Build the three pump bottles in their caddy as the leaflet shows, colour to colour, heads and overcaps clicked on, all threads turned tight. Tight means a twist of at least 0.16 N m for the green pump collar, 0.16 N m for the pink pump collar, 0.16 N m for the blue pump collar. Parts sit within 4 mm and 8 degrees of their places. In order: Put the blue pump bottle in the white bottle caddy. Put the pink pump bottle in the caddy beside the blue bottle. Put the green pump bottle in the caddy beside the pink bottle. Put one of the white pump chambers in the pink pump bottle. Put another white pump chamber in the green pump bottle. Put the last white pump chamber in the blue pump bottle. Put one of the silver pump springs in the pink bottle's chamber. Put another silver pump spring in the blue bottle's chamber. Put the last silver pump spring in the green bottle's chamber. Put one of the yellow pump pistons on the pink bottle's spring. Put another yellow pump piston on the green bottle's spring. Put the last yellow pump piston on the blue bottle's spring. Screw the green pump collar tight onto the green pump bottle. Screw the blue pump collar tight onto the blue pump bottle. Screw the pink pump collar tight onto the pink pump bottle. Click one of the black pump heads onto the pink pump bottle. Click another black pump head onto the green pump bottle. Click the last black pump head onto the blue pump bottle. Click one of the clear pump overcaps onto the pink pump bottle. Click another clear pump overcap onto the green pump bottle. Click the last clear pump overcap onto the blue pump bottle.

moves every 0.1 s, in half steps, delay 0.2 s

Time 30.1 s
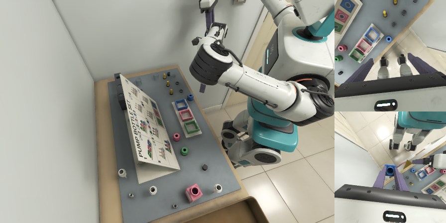C554 R554609454524597490462500408029e603561494 L546644399500600500533500594128e528561328

R498500498 L500500498 B500500569
B500500573
B500500576
B500500576
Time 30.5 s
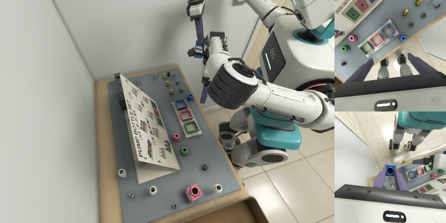C554 R536609433526596496485500401029e578561485 L542644378500600500510500600128e539561307

B500500575
B500500572
B500500567
B500500559
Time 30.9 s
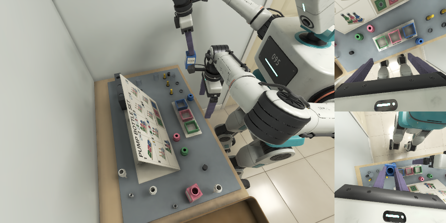C554 R525609413526596501505500400029e553561469 L542644360500600500490500599128e555561287

B500500551
R501500503 B500500541
L499500502 B500500531
B500500519
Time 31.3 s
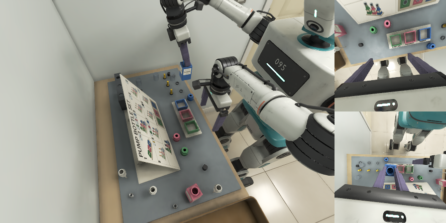C554 R520609395526597505521500402029e538561456 L545644345500600500474500596128e570561276

B500500508
R501500503 L501500503
hold
hold
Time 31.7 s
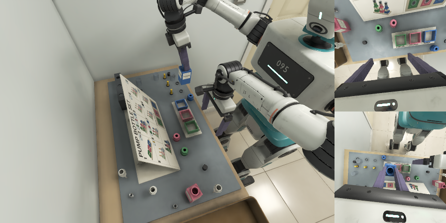C554 R519609392525597506524500403029e535561453 L546644343500600500470500596128e573561274

hold
R501514498500516500500e508492510 L494502480499504502460
R501532498500536500500e513494522 L485504456500510504460
R501554498500562500500e514512539 L475506422499518509460
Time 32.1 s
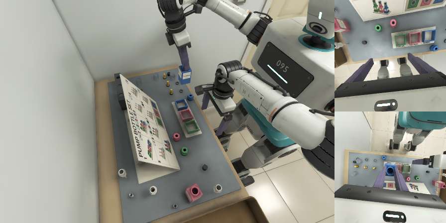C554 R519610392526597505519500402029e535560454 L545644341499600500472500596128e573561273

R501574498500584500500e517526550 L466508398498522511500
R501584498500596500500e520538556 L461510386497524512500
R499584497500598500500 L461510383497526512460
R498582499500598500500 L461510383497526512460
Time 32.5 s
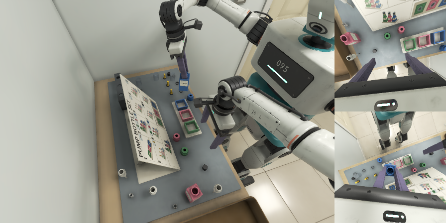C554 R519627391523597488454500411029e539565463 L537646318490600500490499599079e583564258

R496580500500594500500 L461512383497526512500e566522437
R497570501500582500500 L462514384499526513500e565522446
R497558501500568500500 L462516388499526513500
R497540501500548500500 L467518403500522512500
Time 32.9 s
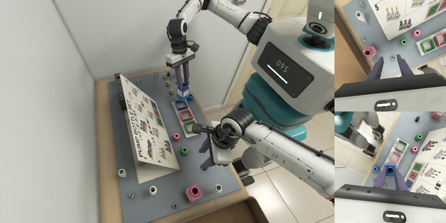C554 R519642391512597477412500453029e544572473 L530648295482598502507499600050e597570244

R499524502501530498500 L474520423501518510500
R499510502 L482520449500512507500
R500502500500504500500 L490518473500508504500
R500500500 L496510491
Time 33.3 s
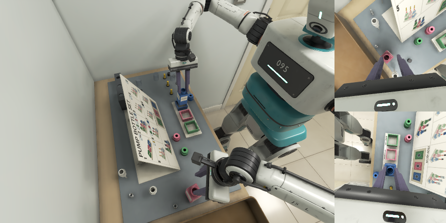C554 R518649391506597475403500477029e545574476 L524653278476597506521499598050e606576238

hold
hold
hold
hold
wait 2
